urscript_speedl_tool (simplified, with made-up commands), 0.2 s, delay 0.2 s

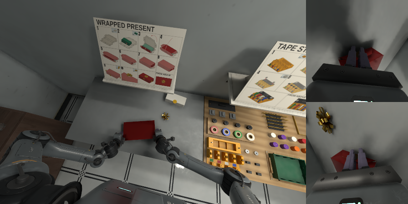R 35 869 104, -11 85 52, 19 53 -82, 13. L -243 869 84, 4 85 53, 8 -53 84, 13. Base. Camera 890, 0 92 38, 100 0 0

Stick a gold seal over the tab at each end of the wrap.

right: speedl(in_tool([0.057, 0.004, -0.007, 0.00, 0.00, 0.00]), a=5)
right: rq_move(220)
left: speedl(in_tool([0.055, -0.005, -0.007, 0.00, 0.00, 0.00]), a=5)
left: rq_move(220)
set_base([0.000, 0.000, 0.00])
